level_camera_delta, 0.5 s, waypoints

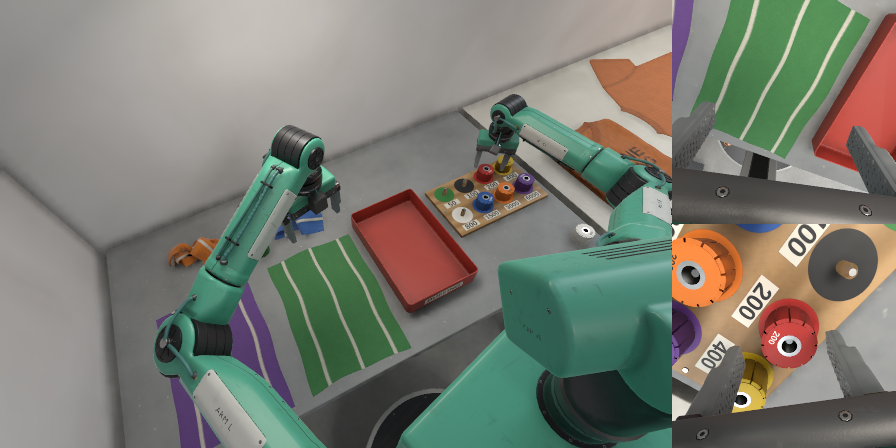R 416 881 848, 0 100 0, -96 0 27, 68. L -105 640 478, 0 100 0, 78 0 63, 110. Base. Camera 957, -7 80 59, 100 9 0

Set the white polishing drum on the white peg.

R627488357500501500500 L500500499500500500500 B500500500
